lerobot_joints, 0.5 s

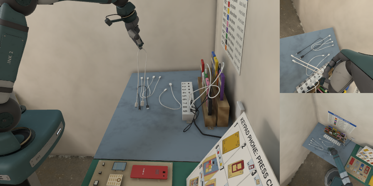R joints -52 21 81 54 -59, 432 445 324, 44 -28 -85, -16 91 -38, 0, tips 18 39 106, 19 52 108, 7 45 63. Torso joints 624. Base. Camera 601 -485 606, -19 87 -46, 98 16 -11
{"j1.pos": -52.2, "j2.pos": 21.2, "j3.pos": 81.2, "j4.pos": 53.6, "j5.pos": -59.2, "grip.pos": 0, "thumb_x.pos": 17.7, "thumb_y.pos": 39.4, "thumb_z.pos": 106.5, "index_x.pos": 19.1, "index_y.pos": 51.7, "index_z.pos": 107.9, "middle_x.pos": 6.6, "middle_y.pos": 44.6, "middle_z.pos": 63.5, "t1.pos": 623.5, "forward.pos": 0.0, "left.pos": 0.0, "turn_left.pos": 0.0}

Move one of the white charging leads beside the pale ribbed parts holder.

{"j1.pos": -49.8, "j2.pos": 28.5, "j3.pos": 72.7, "j4.pos": 63.0, "j5.pos": -77.6, "grip.pos": 0, "thumb_x.pos": 18.6, "thumb_y.pos": 45.3, "thumb_z.pos": 103.4, "index_x.pos": 20.1, "index_y.pos": 46.7, "index_z.pos": 104.8, "middle_x.pos": 6.5, "middle_y.pos": 45.4, "middle_z.pos": 62.8, "t1.pos": 623.6, "forward.pos": 0.0, "left.pos": 0.0, "turn_left.pos": 0.0}
